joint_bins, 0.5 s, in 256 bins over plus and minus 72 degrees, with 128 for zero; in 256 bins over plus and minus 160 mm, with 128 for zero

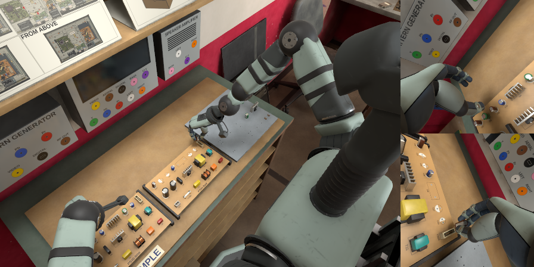R joints 129 18 10 114 -6 12 -43, 508 -156 84, 0 1 -100, 86 51 1, 3, tips 13 31 104, 21 49 105, 4 44 104, -8 36 47. L joints 130 60 46 116 50 16 -41, 510 298 155, 0 0 -100, -100 0 0, 44, tips 12 -11 104, 20 -67 105, 5 -67 106, -9 -34 55. Torso joints 708. Base. Camera 93 338 904, 40 -49 -78, -75 -66 3

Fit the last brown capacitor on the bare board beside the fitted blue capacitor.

122 97 156 121 153 137 166 0 128 127 129 128 128 128 129 129 129 128 128 128 128 128 128 128 128 128 128 140 128 128 128 128 128 128 128 128 128 128 128 128 128 128 128 128
